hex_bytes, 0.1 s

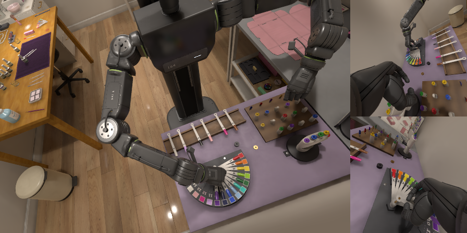R 9 752 144, -1 99 12, 99 2 -12, 0, tips 15 29 91, 16 47 92, 6 37 59, -8 34 52, -18 33 47. L 290 599 374, 0 100 0, 59 0 81, 7, tips 14 -25 91, 15 -53 92, 6 -36 63, -8 -34 55, -18 -33 50. Base. Camera 809, -18 86 48, 98 20 0

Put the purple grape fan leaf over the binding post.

7FA800832800800800FFF800800800800800800800800800800800800800800800800800800800800800EBE800800800800800800800800800800800800800800800800800800
